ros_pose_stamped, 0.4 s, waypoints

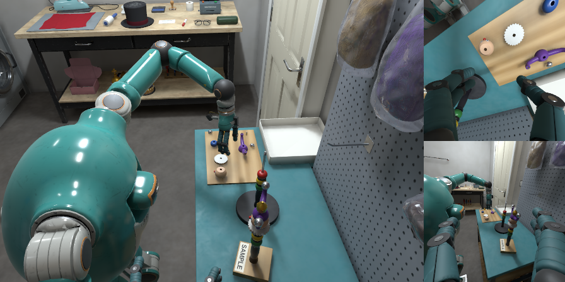R 266 -306 410, 32 95 -7, 94 -31 13, 126, tips 0 -75 146, 12 74 147, -12 74 147. L 434 300 166, 10 -9 -99, 52 86 -3, 73, tips 0 48 146, 12 -42 147, -12 -42 147. Base. Camera 323 -564 934, 4 76 -65, 100 -6 -1
right_pose: {position: {x: 0.2663, y: -0.3062, z: 0.4098}, orientation: {x: -0.566, y: -0.465, z: -0.577, w: 0.361}}
right_gripper: {position: 0.1261}
right_thumb: {thumb_x: 0.0000, thumb_y: -0.0749, thumb_z: 0.1456}
right_index: {index_x: 0.0115, index_y: 0.0736, index_z: 0.1467}
right_middle: {middle_x: -0.0115, middle_y: 0.0736, middle_z: 0.1467}
left_pose: {position: {x: 0.4341, y: 0.2998, z: 0.1660}, orientation: {x: 0.266, y: 0.962, z: -0.030, w: 0.061}}
left_gripper: {position: 0.0732}
left_thumb: {thumb_x: 0.0000, thumb_y: 0.0485, thumb_z: 0.1462}
left_index: {index_x: 0.0115, index_y: -0.0417, index_z: 0.1469}
left_middle: {middle_x: -0.0115, middle_y: -0.0420, middle_z: 0.1470}
base: {forward: 0.0000, left: 0.0000, turn_left: 0.000}

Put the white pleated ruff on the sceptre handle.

right_pose: {position: {x: 0.2662, y: -0.3062, z: 0.4105}, orientation: {x: -0.566, y: -0.465, z: -0.577, w: 0.361}}
left_pose: {position: {x: 0.4109, y: 0.3715, z: 0.0976}, orientation: {x: 0.256, y: 0.967, z: -0.002, w: 0.005}}
left_gripper: {position: 0.0689}
left_thumb: {thumb_x: 0.0000, thumb_y: 0.0465, thumb_z: 0.1462}
left_index: {index_x: 0.0115, index_y: -0.0412, index_z: 0.1469}
left_middle: {middle_x: -0.0115, middle_y: -0.0406, middle_z: 0.1470}
base: {forward: 0.0002, left: -0.0001, turn_left: 0.000}
